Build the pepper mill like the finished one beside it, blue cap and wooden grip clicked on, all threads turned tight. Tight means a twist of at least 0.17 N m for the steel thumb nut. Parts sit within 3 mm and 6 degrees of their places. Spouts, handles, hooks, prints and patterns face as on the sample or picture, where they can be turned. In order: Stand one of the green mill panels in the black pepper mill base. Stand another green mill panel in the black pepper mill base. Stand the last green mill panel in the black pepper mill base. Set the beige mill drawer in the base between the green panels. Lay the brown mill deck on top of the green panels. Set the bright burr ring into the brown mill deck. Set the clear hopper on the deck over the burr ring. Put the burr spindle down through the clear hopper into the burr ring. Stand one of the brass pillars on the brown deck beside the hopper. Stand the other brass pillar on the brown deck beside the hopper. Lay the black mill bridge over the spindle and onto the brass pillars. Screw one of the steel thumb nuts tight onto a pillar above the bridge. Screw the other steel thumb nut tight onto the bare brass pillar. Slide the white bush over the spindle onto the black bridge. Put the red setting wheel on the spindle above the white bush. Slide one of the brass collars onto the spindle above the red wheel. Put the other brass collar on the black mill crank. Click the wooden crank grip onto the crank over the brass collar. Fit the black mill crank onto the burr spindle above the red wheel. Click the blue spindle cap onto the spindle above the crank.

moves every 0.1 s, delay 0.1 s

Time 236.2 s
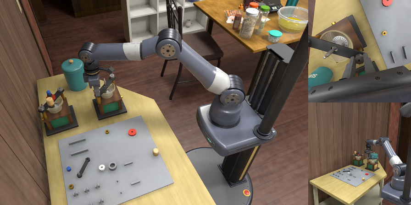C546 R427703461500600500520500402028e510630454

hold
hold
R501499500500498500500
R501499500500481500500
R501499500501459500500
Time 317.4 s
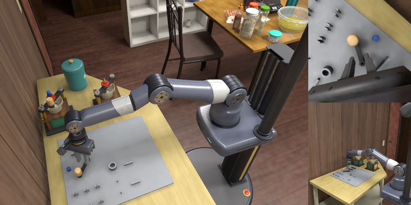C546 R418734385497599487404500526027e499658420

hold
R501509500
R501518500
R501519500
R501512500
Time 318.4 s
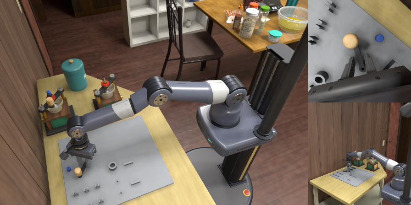C546 R419741385496599487404500527022e498661420

hold
hold
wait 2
R501489501
R501478502500501500500
R501464507500505499500
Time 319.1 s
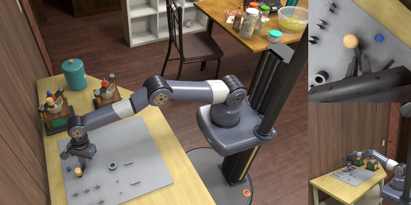C546 R419739385496599487404500527012e499659420

R502455514500510499500
R504452525501517498500
R505453536502524497500
R506460545502531496500
R507466550502536497500
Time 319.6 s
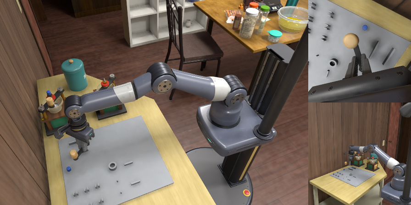C546 R420716397496599490417502555012e503643428

R508473554502538497500
R508476557502540497500
R508479557502541498500
R508479558503542499500
R508479558503542500500
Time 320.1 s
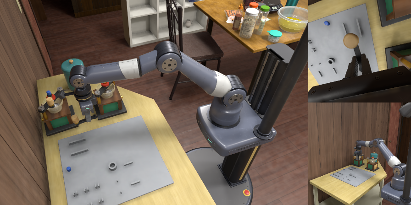C546 R424702427496600497476502597012e510630441

R508480558503542500500
R508480557502541501500
R508480558502541502500
R508479557502541503500
R508481556502541503500
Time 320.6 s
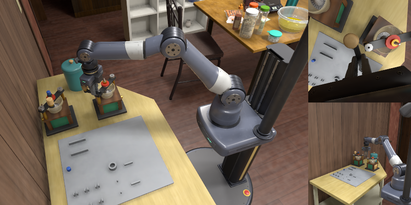C546 R427692458495600505551498586012e514624452

R508483555502540503500
R507486549502535503500
R506492537502526503500
R504498524502518502500
R502500512501509501500
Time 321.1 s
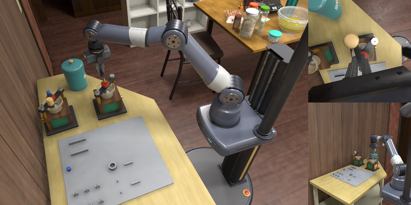C546 R430686483495599512592500540012e516624461

hold
hold
hold
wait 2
R502498499
hold
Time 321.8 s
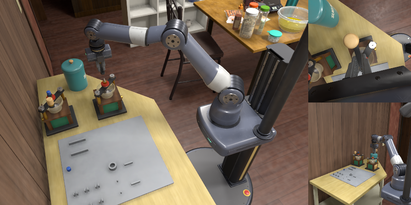C546 R430686485495599512594500535012e516624461

hold
hold
R502505497501500501500
R503511495
R503512496501501500500
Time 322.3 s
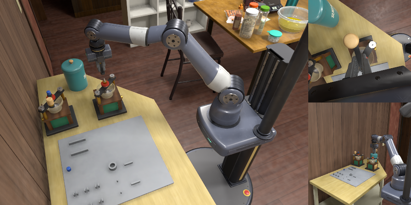C546 R431687484495599513594500535012e517623460

R502511498
R502507499500500500500
hold
hold
hold
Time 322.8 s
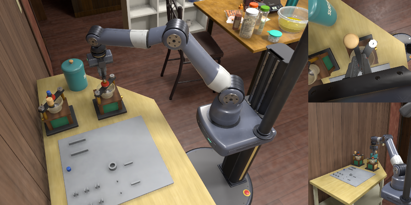C546 R431692483495599514594500535012e517623460

hold
R501501501
R501503501
R501504500
R501504500
R501504500
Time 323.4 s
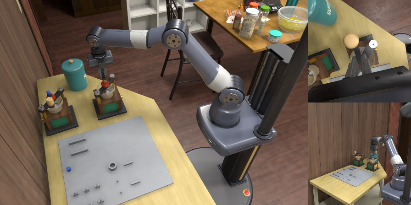C546 R431693483495599514594500535012e516623460

R501505500
R502505500
R501504500
R501503500
R501504500
